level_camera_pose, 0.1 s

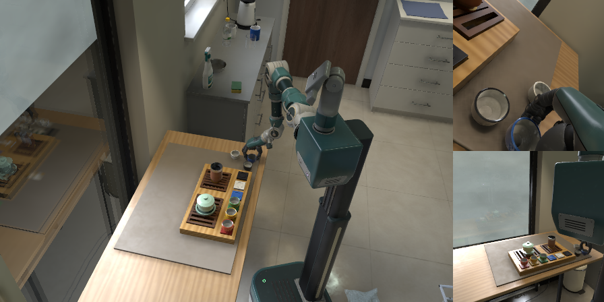R 194 1494 1672, 0 100 1, -98 -1 21, 40, tips 15 20 124, 24 75 126, 6 75 125, -10 40 61, -20 39 55. Base. Camera 1538, 3 66 75, 100 -4 0
R549874668500600501402499521040t500500500i500500500m500500500r500500500l500500500 B500500500

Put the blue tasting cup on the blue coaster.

R549874668500600501402499521025t502528493i498486497m500487496r500501497l500500498
